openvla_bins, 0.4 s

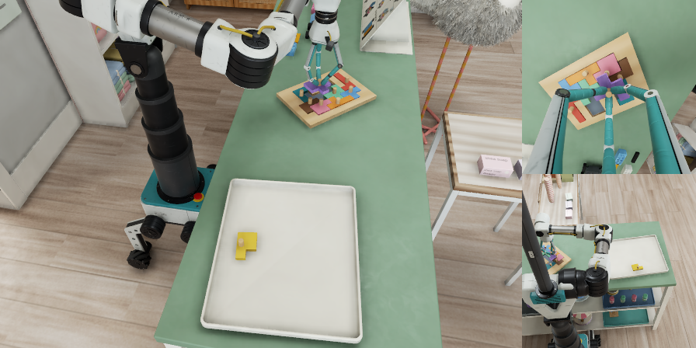R 182 -288 1253, 3 66 75, -90 -31 30, 7, tips 0 -10 198, 8 5 198, -9 5 198. Base. Camera 1660, -3 -66 -75

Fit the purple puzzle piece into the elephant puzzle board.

129 138 143 127 128 127 23 128 128 128 128 128 128 128 128 128 128 128 128
